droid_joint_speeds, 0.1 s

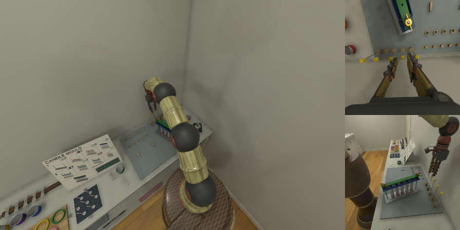R joints 13 47 19 56 0 58 -12, 774 -173 236, -1 0 -100, 2 100 0, 29. Torso joints 429. Base. Camera 47 142 1057, 52 -39 -76, -60 -80 0

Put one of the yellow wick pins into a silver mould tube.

[0.00, 0.01, 0.00, -0.01, 0.00, 0.01, 0.00, 0.78, 0.000, 0.000, 0.000, 0.00]
